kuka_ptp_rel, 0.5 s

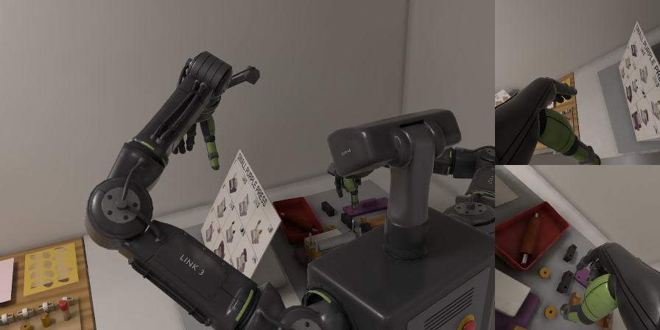R joints 81 69 -80 106 -125 72 -126, 523 -375 137, -1 -6 -100, 97 -25 1, 41, tips 15 8 124, 15 85 125, 6 43 74, -10 40 66, -21 39 59. L joints 134 32 -86 91 96 -97 59, 456 118 469, 0 0 -100, -100 0 0, 96, tips 15 12 123, 21 -106 124, 4 -106 125, -13 -107 122, -28 -104 102. Torso joints 440. Base. Camera -400 550 912, 75 -48 -45, -57 -82 -8

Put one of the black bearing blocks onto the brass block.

R: PTP_REL {A1 -7.29, A2 -2.34, A3 -1.40, A4 -14.90, A5 2.05, A6 -15.74, A7 -6.16}
R: GRIP(40.7)
L: PTP_REL {A1 0.05, A2 0.15, A3 0.04, A4 0.15, A5 0.04, A6 -0.03, A7 0.03}
